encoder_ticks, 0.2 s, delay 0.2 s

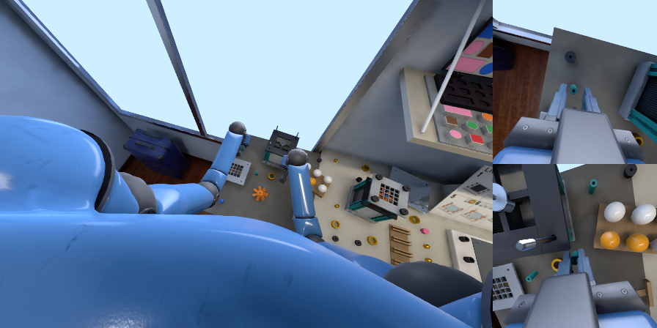R joints -20 4 101 -7 -90 26, 499 -92 105, 29 -3 -96, -12 -99 -1, 15. L joints -4 15 81 -1 -78 5, 594 185 70, 30 0 -95, 1 -100 0, 32. Torso joints 766. Base. Camera 90 17 872, 43 12 -89, 28 -96 0
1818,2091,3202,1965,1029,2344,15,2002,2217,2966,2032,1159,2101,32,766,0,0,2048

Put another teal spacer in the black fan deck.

1818,2090,3203,1965,1030,2344,0,2003,2221,2883,2032,1236,2102,32,766,0,0,2048
